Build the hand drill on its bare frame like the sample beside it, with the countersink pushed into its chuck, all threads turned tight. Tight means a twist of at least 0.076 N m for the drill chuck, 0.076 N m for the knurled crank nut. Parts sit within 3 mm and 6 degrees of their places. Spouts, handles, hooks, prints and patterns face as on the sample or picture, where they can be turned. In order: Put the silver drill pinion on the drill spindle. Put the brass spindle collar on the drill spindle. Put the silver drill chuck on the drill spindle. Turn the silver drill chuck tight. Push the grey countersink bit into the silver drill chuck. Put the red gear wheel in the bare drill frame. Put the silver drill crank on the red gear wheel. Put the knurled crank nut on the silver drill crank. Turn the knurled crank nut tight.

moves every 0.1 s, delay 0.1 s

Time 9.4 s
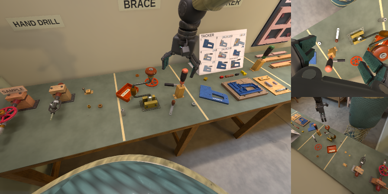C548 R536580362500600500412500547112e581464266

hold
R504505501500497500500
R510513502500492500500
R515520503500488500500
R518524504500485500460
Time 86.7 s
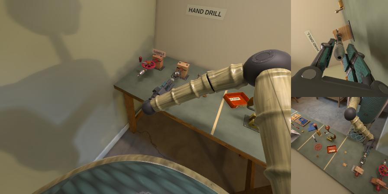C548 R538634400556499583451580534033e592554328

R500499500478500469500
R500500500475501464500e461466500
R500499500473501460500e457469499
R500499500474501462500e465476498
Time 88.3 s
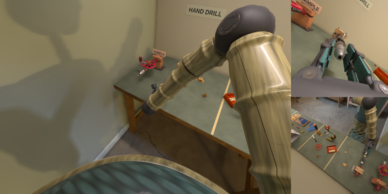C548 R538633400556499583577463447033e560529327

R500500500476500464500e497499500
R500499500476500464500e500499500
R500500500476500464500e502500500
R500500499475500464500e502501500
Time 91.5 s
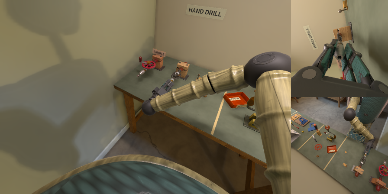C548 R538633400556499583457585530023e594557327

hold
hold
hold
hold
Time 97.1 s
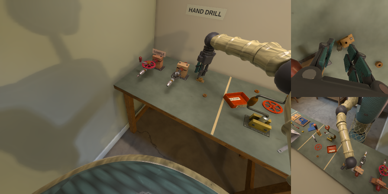C548 R601636436500600500518500402038e614556318

hold
hold
R500500499500500500462
hold
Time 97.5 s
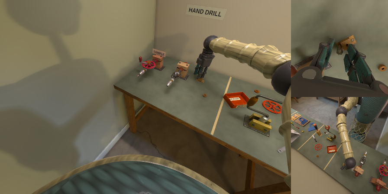C548 R601639436500600500518500402038e614558319

hold
R499499500
hold
hold
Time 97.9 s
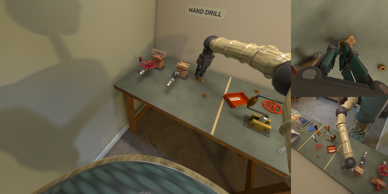C548 R601639436500600500518500402011e614558319

hold
hold
Re503506499
Re507513497
Re507515498
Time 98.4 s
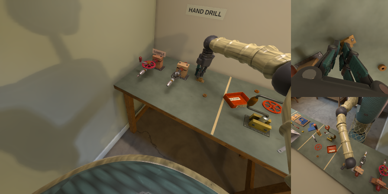C548 R601639436500600500518500402010e614558318

Re506515498
Re506516497
R500499500e505515498
R500491500e501500500
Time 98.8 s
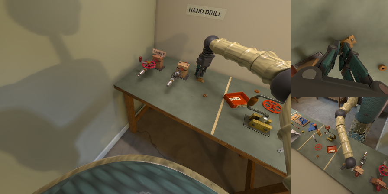C548 R601639436500600500519500402010e617565318

R499482500501500499500e501487498
R495480496504498496500e509481493
R492487490506495494500e518482487
R486493483508494491500
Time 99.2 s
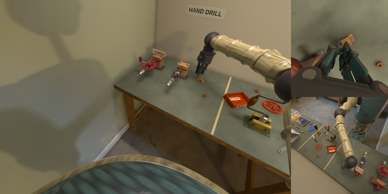C548 R601633435503600502520502402010e620562316

R478496476509493489500
R473498470510492488500e519472481
R472500468509492487500e513473483
R473502467509492487500e506474488
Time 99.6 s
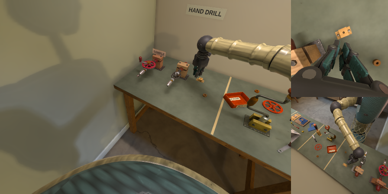C548 R592631426518597518531511406010e629551308

R472502467508493487500e501475491
R471501467509493487500e496477495
R471501467509493486500e492480499
R471501468509493486500e488481502
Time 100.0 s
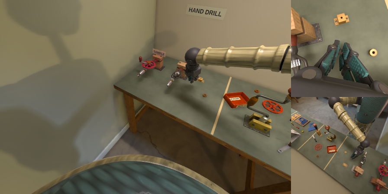C548 R579632411534587535545517412010e630539303

R471501469509493486500e483481505
R471501469509493486500e480484508
R470500471509494486500e475486512
R470500473509494486500e471489515
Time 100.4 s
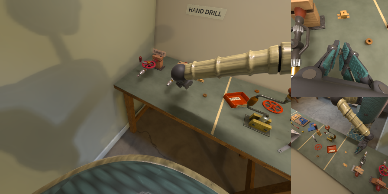C548 R567632397547572551558518421010e623531305

R469500476510494486500e465491518
R467501478510494486500e459494521
R466501481510495486500e454498523
R465501484510495486500e450501524
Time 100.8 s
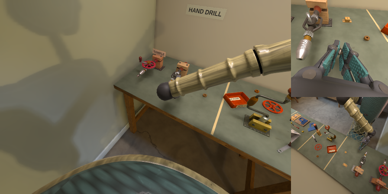C548 R553633386554553566569516430010e608527312

R465501486510495486500e447503523
R464500488510495485500e443506522
R465501491510496485500e442509520
R468501495510496486500e444512517
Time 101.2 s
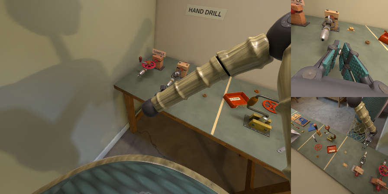C548 R537633379557529576578511438010e585528322

R472501498510497487500e448511513
R480500502508498488500e457509509
R488500505506499490500e469508506
R498500509504499494500e485505503
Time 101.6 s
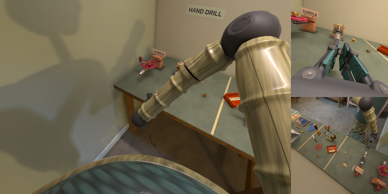C548 R525633378557506582582503442010e563533328

R505500511
R508500511
R508500510500500500500
R504500506
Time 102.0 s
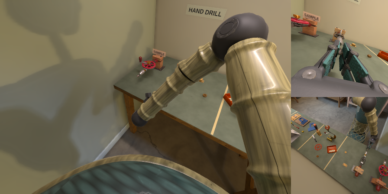C548 R526633383557500582582500443010e560533329

R501500502
R500499500
hold
R500500500
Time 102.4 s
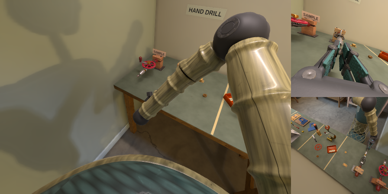C548 R527633384557500582582500443010e560533329

R501500502
R503500504500499499500
R503500504
R503500504500500500500e504502500
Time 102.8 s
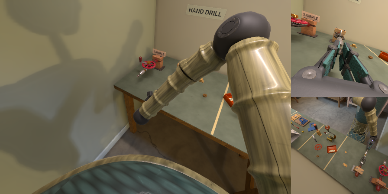C548 R528633385556500583583500444010e560533328

R504499505e505502500
R504499505e503501500
R502500503
hold
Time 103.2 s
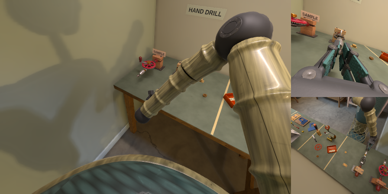C548 R529633387557500582582500443010e562533328

hold
R503499504
R505499508
R507499510
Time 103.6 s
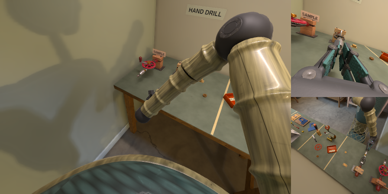C548 R530634388557500582582500443010e562533329

R507499510
R508499511
R509499513e506501499
R507499510
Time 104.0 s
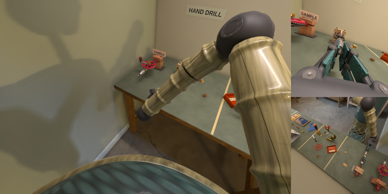C548 R532634391557500582582500443011e562533329

R507499510
hold
hold
R504499506
R502499503501500500524
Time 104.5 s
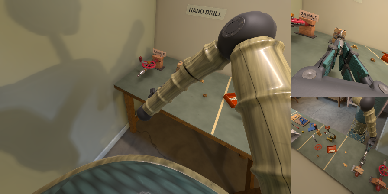C548 R532633391556500583583500444010e563533329

R501499502
hold
hold
R499500498
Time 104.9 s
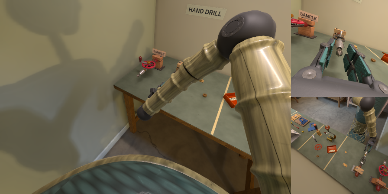C548 R532633391557499582582500443034e562532328

R493500489e498501501
R488499480499500500500e496501501
R490498476496501502500e501498499
R496498476493501503500e510492496
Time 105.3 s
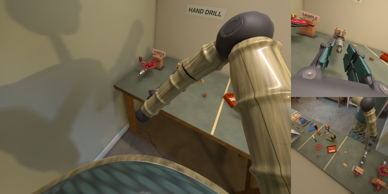C548 R529633387556500583583500444034e562533328

R510495478491502504500e524486492
R523492481488503506500e537479486
R536490486485504507500e551474480
R545489490483504507500e559472473
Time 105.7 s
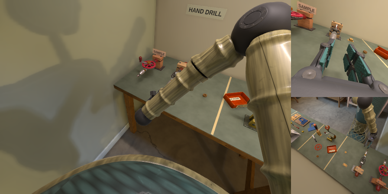C548 R533631377558515580581497442034e572526325

R551489494484503506500e561472468
R552489497485503506540e560475464
R553489500485504507540e558479462
R553490503485504507540e554482461
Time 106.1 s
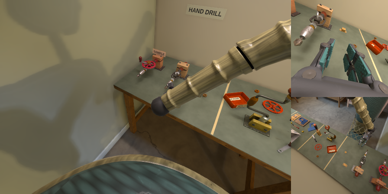C548 R554626374559539570579490439034e597515311

R552491505486503506540e549486461
R552492506487502506539e545490461
R553492507488502506500e542493462
R553493508489502507500e538496464
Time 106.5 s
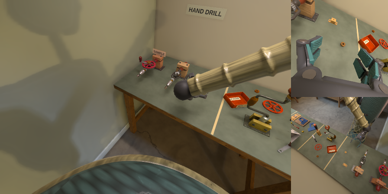C548 R577622376557559557577485438099e619508294

R552495508490501507500e535500467
R552495507490501507500e532503469
R553497506491501507500e530505471
R553499505491501507500e528508472
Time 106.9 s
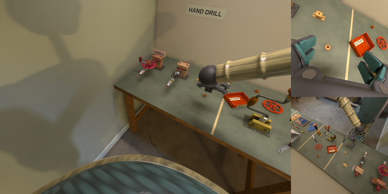C548 R601620379552573545578483439112e635508279

R553500503492501507500e526510474
R553501502492501508500e526512475
R553501500492500508500e525514476
R553503498493500508500e523516478
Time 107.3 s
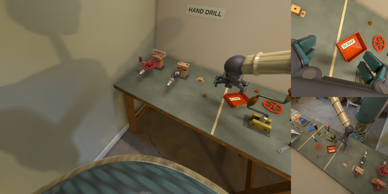C548 R624620381543584534579484440112e647513268

R552504495494500508500e522518479
R552505493493500508500e521519480
R551506492493500508500e519521483
R551507492494500508500e518522485
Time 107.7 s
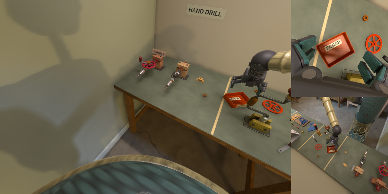C548 R648622379531592525581488442112e657520258

R551509490494500508500e516522487
R551509489494500508500e514523490
R550511488493501508500e512524494
R549512488493500509500e510524497
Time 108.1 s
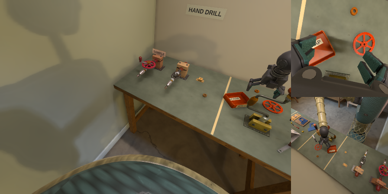C548 R671626374519597516582493443112e664530252

R546514488494500509500e508523501
R541515488494500508500e506523504
R531516490494500506500e503520508
R521517493495500504500e501517509
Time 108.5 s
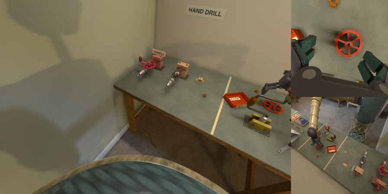C548 R691632369505600506583499444112e668541252

R510516497497500502500e500512508
R503514499e501510506
R499507500499500500500e499503503
Re499500502
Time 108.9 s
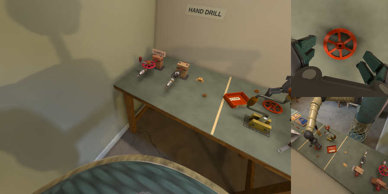C548 R697639367500600500583500444112e668547255

hold
R499499500
hold
hold
R499499501
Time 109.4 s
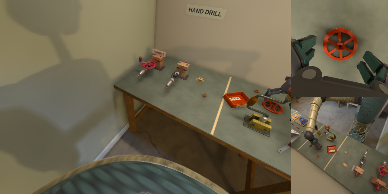C548 R697640367500600500583500444112e668547255

hold
hold
hold
R501510500
R502520501
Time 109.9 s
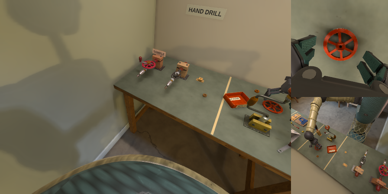C548 R697640367500600500583500444112e668547256

R502524501
R500521500
R499511499
hold
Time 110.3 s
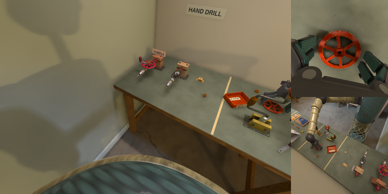C548 R698649367500600500583500444112e668551258

R499500500
R499500500501500500460
R500500500501500500460
R500499500500500500460
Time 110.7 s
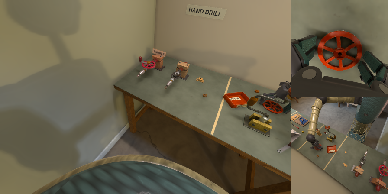C548 R698650367500600500583500444111e668552258

R499499500499500500460
R499499500500500500490
R499499500500500500490
R499499500500500500490
